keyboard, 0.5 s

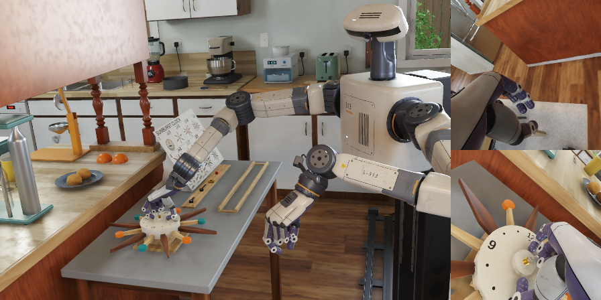R -275 718 1533, -3 100 -1, -95 -3 30, 27, tips 15 17 106, 16 75 108, 6 45 63, -10 43 56, -22 42 51. L 93 577 1045, 0 100 0, 95 0 31, 17, tips 15 -31 125, 23 -63 126, 7 -63 125, -10 -41 66, -22 -39 59. Base. Camera 1593, -2 30 95, 100 8 0

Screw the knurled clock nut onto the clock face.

R> d17 r84 w2 q3 x1 thumb 1 0 0 index 1 1 0 middle 0 -1 10 ring 0 -3 7 little 0 -2 6
